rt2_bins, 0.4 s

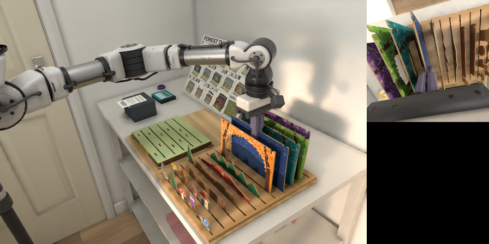R 816 -200 156, 0 -1 -100, -100 -1 0, 2. Base. Camera 344 -685 591, 39 77 -50, 86 -50 -9

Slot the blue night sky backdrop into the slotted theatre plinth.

0 127 161 147 127 128 128 255 128 128 128
